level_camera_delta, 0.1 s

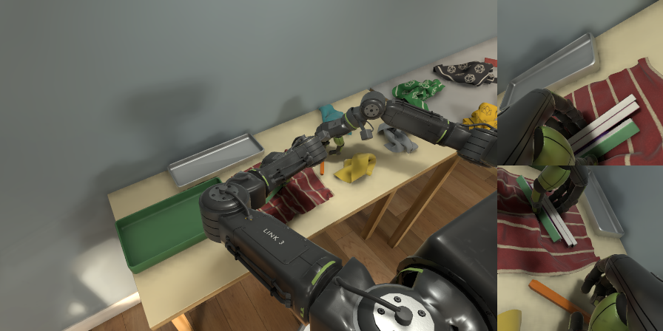R 235 704 693, 0 100 -1, -98 1 17, 15, tips 17 26 106, 17 68 108, 7 44 74, -10 40 66, -22 40 59. L 73 712 597, 0 100 -1, 75 -1 -66, 34, tips 15 -20 124, 21 -69 125, 4 -69 125, -12 -68 122, -28 -66 110. Base. Camera 1515, -2 74 68, 100 2 0

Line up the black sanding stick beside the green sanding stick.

R500500500500500500501t500501500i500500500m500500500r500500500l500500500 L499501503500505500485t501493499i500504499m500502499r500500500l500501500 B500500500
